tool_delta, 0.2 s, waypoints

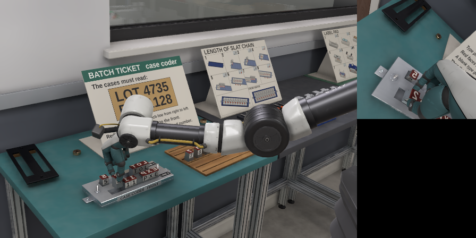R -143 575 960, 10 99 -10, -64 14 75, 6, tips 15 32 124, 16 60 125, 7 45 63, -10 42 56, -22 41 51. Base. Camera 637, 2 38 92, 100 -5 0

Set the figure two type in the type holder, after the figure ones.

R499500504499500500494t502518494i503482493r500500500l500500500 B500500500
